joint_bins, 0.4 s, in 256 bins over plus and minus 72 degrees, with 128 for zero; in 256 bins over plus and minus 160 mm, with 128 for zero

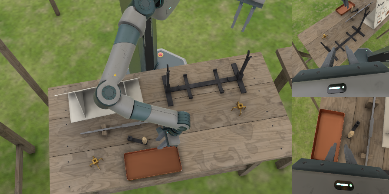R joints 60 81 -84 103 -108 91 -15, 388 -633 88, -28 -28 -92, -66 75 -2, 32. L joints 89 44 -84 129 -85 55 1, 472 18 327, 2 -63 -78, -99 -9 5, 42. Torso joints 788. Base. Camera 613 -997 1492, -27 35 -90, 86 51 -5

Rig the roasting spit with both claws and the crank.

127 127 127 125 127 129 128 65 128 128 128 128 128 128 128 85 128 128 128 128
